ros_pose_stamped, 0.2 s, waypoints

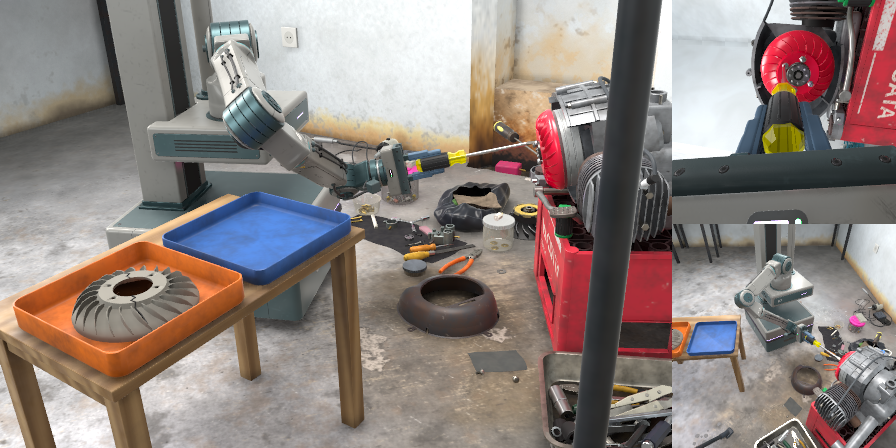R 553 -53 393, 97 13 20, 21 -8 -97, 31. Base. Camera 745 -1589 952, -25 87 -42, 97 25 -6
pose: {position: {x: 0.5526, y: -0.0533, z: 0.3927}, orientation: {x: -0.498, y: 0.391, z: -0.542, w: 0.552}}
gripper: {position: 0.0308}
base: {forward: 0.0000, left: 0.0000, turn_left: 0.000}

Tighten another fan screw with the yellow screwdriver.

pose: {position: {x: 0.5546, y: -0.0524, z: 0.3908}, orientation: {x: -0.504, y: 0.390, z: -0.540, w: 0.550}}
gripper: {position: 0.0211}
base: {forward: -0.0001, left: 0.0000, turn_left: 0.000}
